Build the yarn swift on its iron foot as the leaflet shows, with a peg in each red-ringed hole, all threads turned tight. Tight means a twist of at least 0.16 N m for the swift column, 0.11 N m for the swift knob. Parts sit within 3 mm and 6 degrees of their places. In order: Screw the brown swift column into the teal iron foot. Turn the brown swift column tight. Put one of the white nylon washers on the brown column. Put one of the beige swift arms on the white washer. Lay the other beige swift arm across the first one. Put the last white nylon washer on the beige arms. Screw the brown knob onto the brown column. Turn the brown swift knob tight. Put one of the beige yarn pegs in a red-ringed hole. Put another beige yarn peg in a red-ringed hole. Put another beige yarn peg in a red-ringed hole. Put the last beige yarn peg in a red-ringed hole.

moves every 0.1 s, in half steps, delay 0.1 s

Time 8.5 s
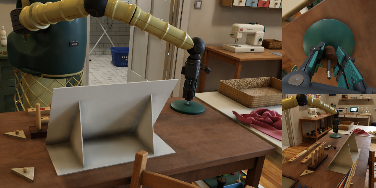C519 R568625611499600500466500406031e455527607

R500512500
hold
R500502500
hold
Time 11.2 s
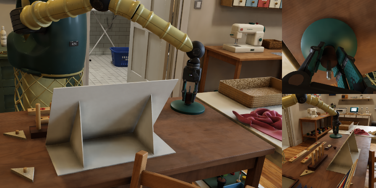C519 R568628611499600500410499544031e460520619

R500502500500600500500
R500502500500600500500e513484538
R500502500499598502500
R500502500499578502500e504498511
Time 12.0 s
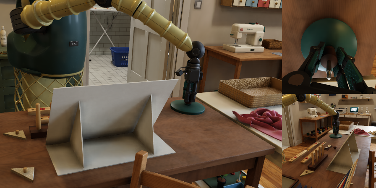C519 R568628611499600500493500600031e462517625

R500502500500498500514
hold
hold
hold
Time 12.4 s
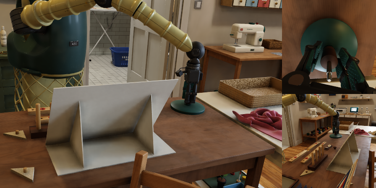C519 R568629611499600500492500600045e462517625

R499498502500496500500
R499500502500478500500e492512471
R500500500500454500500e483526447
R500500497500426500500e477542429
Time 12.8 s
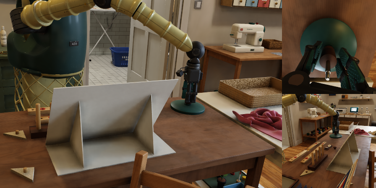C519 R568629611499600500475500597045e460520620

R500500500500404500500
R500500500500396500500
R500498503500394500500
R500498500500394500500
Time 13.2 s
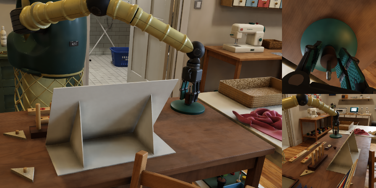C519 R568629611499600500420499559045e457525611

R498500499500396500500
R498502499502394501500
R502500501502394501500
R502500501500394500500
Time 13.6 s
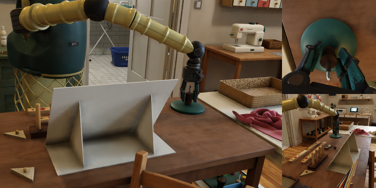C519 R568629611499600500402499482045e455531606

R500498500500396500500
R497500500500396500500
R499500502501398498500
R500500500500400500500e497514490
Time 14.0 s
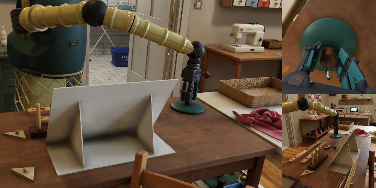C519 R568628611499600500453500412045e454537601

R500500500500400500500
R500500503500400500500
R500500500500400500500
R500500500500398500500
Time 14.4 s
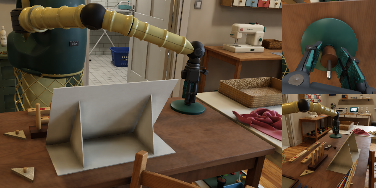C519 R568628611499600500528500404045e453540599

R500500500500400500500
R500500500500400500500
R500498500500400500500
R500500500500400500500
